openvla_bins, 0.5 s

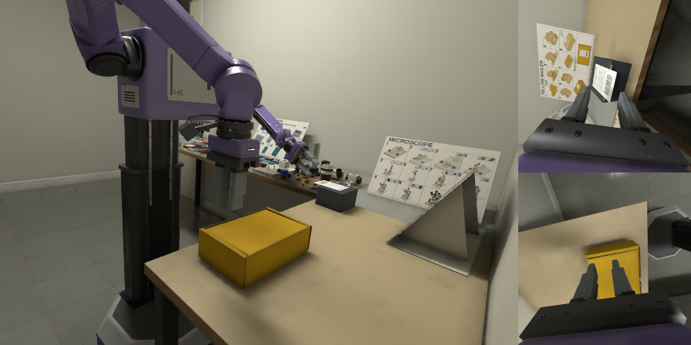R -58 53 518, -10 96 25, -72 -24 65, 28. L 216 -19 1108, 52 67 -52, -42 74 53, 50. Base. Camera 1106, 9 -96 -25

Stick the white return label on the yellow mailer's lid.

128 128 128 128 128 128 76 148 155 114 128 128 128 134 128 128 128
